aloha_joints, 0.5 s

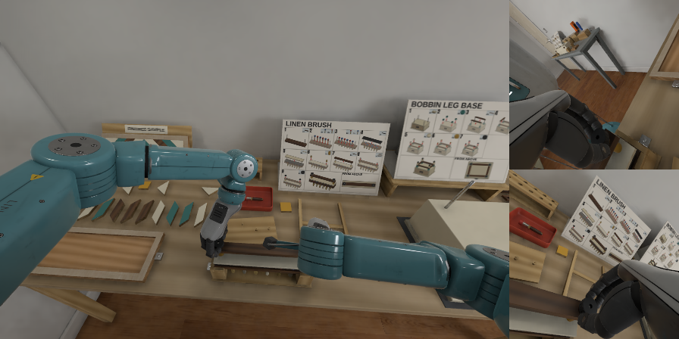R joints 55 30 -81 126 18 -113 105, 388 -122 922, 0 -1 -100, 90 -43 0, 20, tips 16 28 124, 21 65 126, 4 62 125. L joints 88 14 -107 78 111 -99 -140, 391 114 924, 0 0 -100, 92 -39 0, 21, tips 15 -29 124, 21 -65 125, 4 -63 125. Torso joints 361. Base. Camera 134 4 1424, 74 4 -67, 5 -100 0
[1.530, 0.240, -1.867, 1.360, 1.934, -1.720, -2.437, 0.21, 0.015, -0.029, 0.124, 0.021, -0.065, 0.125, 0.004, -0.063, 0.125, 0.953, 0.526, -1.412, 2.204, 0.320, -1.975, 1.826, 0.21, 0.016, 0.028, 0.124, 0.021, 0.065, 0.126, 0.004, 0.062, 0.125, 0.361, 0.000, 0.000, 0.000]

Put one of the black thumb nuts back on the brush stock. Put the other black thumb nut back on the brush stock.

[1.491, 0.455, -1.787, 1.440, 2.091, -1.434, -1.886, 0.30, 0.015, -0.024, 0.125, 0.022, -0.069, 0.125, 0.004, -0.067, 0.125, 1.094, 0.831, -1.525, 2.301, 0.446, -1.290, 1.212, 0.31, 0.015, 0.023, 0.124, 0.021, 0.070, 0.126, 0.004, 0.068, 0.125, 0.361, 0.000, 0.000, 0.000]
